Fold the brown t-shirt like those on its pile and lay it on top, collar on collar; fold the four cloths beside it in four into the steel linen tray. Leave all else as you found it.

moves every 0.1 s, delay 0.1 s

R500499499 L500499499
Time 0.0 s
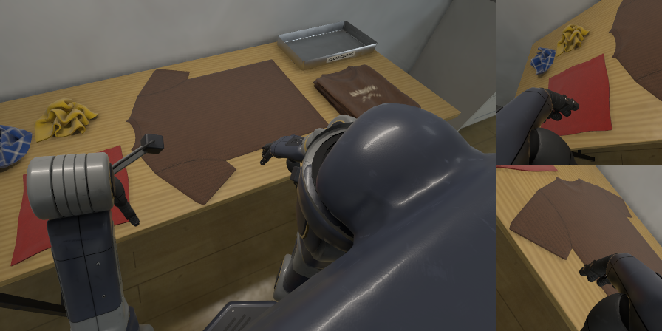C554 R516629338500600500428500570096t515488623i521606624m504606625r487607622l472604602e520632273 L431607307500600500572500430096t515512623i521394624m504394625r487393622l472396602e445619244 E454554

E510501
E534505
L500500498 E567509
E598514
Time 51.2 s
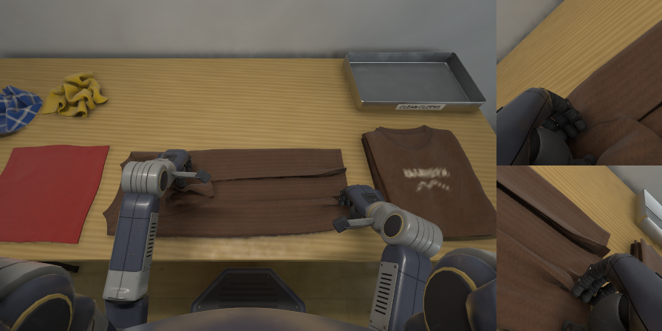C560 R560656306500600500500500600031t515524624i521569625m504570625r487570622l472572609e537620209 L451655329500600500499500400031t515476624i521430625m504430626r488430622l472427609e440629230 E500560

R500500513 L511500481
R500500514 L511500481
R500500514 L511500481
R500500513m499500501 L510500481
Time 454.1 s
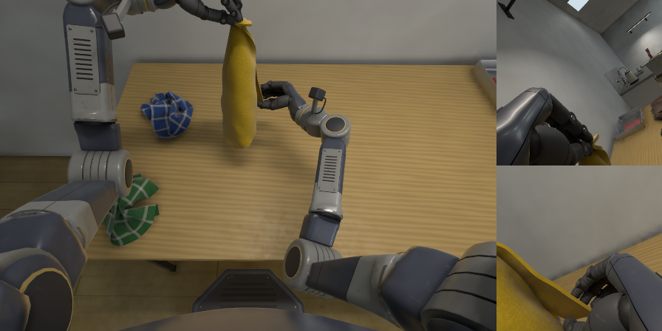C560 R502623375406528521520495598018t515530624i521564625m504563625r488564622l472566609e525624264 L489562364573567513434575488000t515461625i522450626m505451626r487453622l472451609e427601303 E500560

Rt500504500i500496500m500495500r500495500l500494500
Rt500504500i500496500m500495500r500495500l500494500
Rt500504500i500496500m500495500r500495500l500494500
Rt500504500i500496500m500494500r500495500l500494500
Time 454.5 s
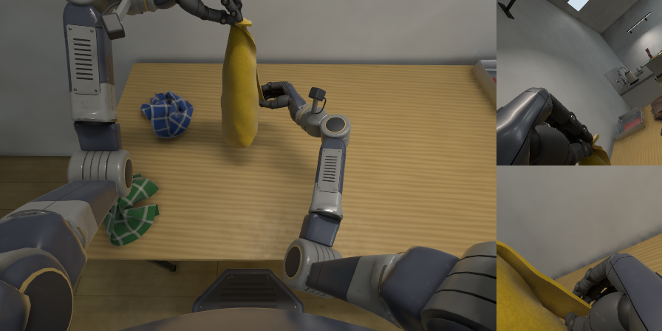C560 R502623375406528521520495598008t515535624i521559625m504557626r488558622l472559609e525624264 L489562364573567513434575488000t515461625i522450626m505451626r487453622l472451609e427601303 E500560

Rt500504500i500496500m500494500r500495500l500494500
Rt500504500i500496500m500494500r500495500l501494500
Rt500505500i500495500m500494499r500495500l501494500
Rt500505500i500495500m500494499r500495500
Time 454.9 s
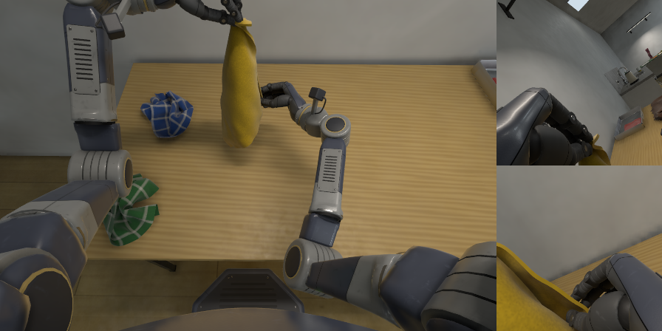C560 R502623375406528521520495598001t515538625i521555626m504552626r488552622l472551610e525624264 L489562364573567513434575488000t515461625i522450626m505451626r487453622l472451609e427601303 E500560

Rt500507500i500494500r500495500
Rt500503499i500493499
Rt500506498i500496499m500496498
Rt502521492i499488496m501491496
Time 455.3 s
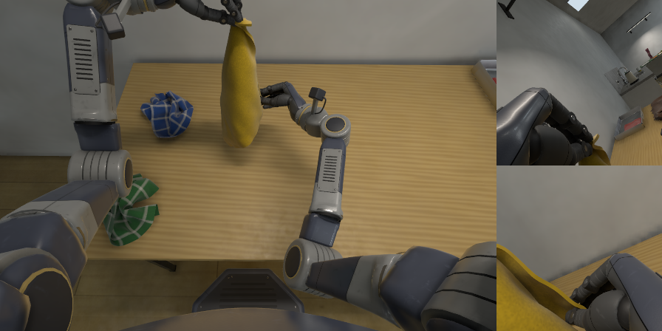C560 R502623375406528521520495598000t515536626i521551626m504551627r488547622l473549610e525624264 L489562364573567513434575488000t515461625i522450626m505451626r487453622l472451609e427601303 E500560

Rt504536484i498483492m501488494
Rt505545476i498478489m502486492
hold
Rt504541477m503490494
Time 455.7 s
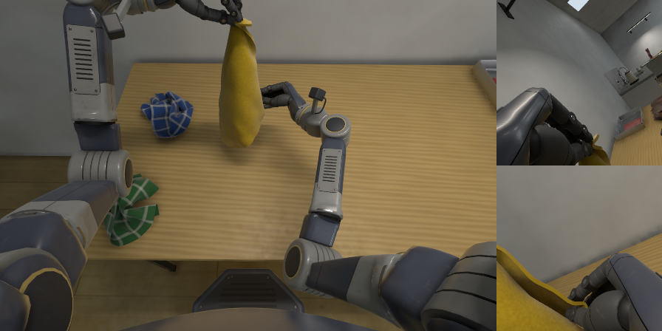C560 R502623375406528521520495598000t516541625i522552626m503547625r488547622l473549610e525624264 L489562364573567513434575488000t515461625i522450626m505451626r487453622l472451609e427601303 E500560

hold
hold
hold
hold
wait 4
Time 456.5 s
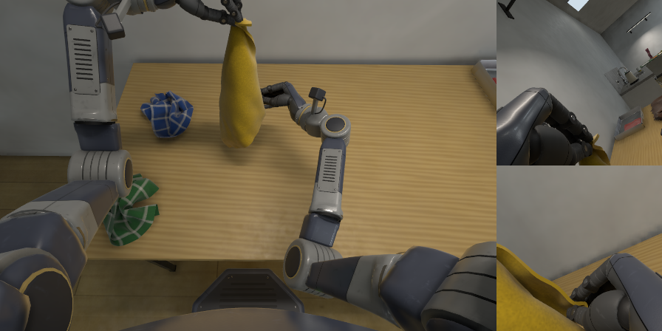C560 R502623375406528521520495598000t516541625i522553626m503547625r488547622l473549610e525624264 L489562364573567513434575488000t515461625i522450626m505451626r487453622l472451609e427601303 E500560

hold
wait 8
R506499499501500498500 L500501499500500501500
R512498498501500496500 L500503499501500502500
R518496497501500494500 L499505499501500503500
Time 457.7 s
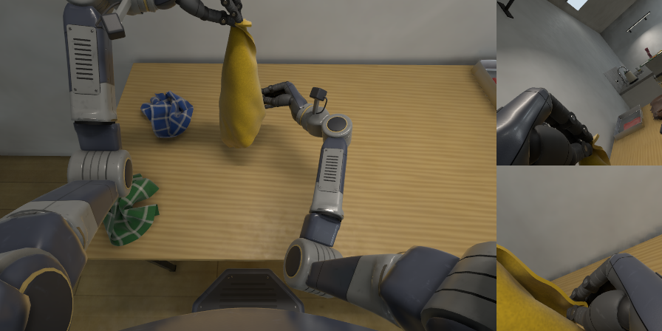C560 R504623375407531521520494598000t516541625i522553626m503547625r488547622l473549610e526624265 L489562364573568513433574488000t515461625i522450626m505451626r487453622l472451609e427601303 E500560

R523495496501501492500 L499506499501501504500
R527493495502501490500 L499507499501501505500
R529491495502501489500 L499508499502501505500
R529489494502502489500 L499508500502501505500
